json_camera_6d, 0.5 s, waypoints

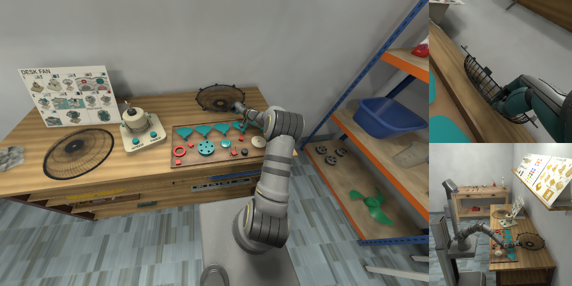R 109 -195 862, -34 5 94, -42 -90 -10, 0, tips 12 35 103, 17 43 105, 1 44 105. Base. Head -9 53. Camera 607, 0 -61 -79
{"arm": {"position": [0.109, -0.195, 0.862], "rotation": [-0.845, 0.423, -0.326, -0.416, -0.904, -0.096], "gripper": 0.000, "thumb": [0.012, 0.035, 0.103], "index": [0.017, 0.043, 0.105], "middle": [0.001, 0.044, 0.105]}, "base": [0.000, 0.000, 0.000], "head": [-0.148, 0.919]}

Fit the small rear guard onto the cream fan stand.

{"arm": {"position": [0.113, -0.229, 0.809], "rotation": [-0.846, 0.423, -0.324, -0.343, -0.898, -0.275], "gripper": 0.000, "thumb": [0.018, 0.068, 0.082], "index": [0.016, 0.020, 0.091], "middle": [0.004, 0.032, 0.098]}, "base": [0.000, 0.000, 0.000], "head": [-0.149, 0.918]}
